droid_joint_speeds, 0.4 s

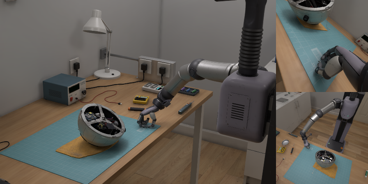R joints 88 24 -10 43 -112 55 92, 574 -296 751, -15 31 -94, 90 43 0, 5, tips 15 27 90, 15 52 91, 5 36 62, -8 34 55. Torso joints 759. Camera -300 1353 1643, 46 -82 -36, -87 -50 2

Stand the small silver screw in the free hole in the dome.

[-0.01, 0.00, 0.00, -0.01, 0.00, 0.00, 0.00, 1.00, -0.001, 0.015, 0.001, 0.003, -0.013, 0.000, 0.000, 0.000, 0.000, 0.000, 0.000, 0.000, 0.000]
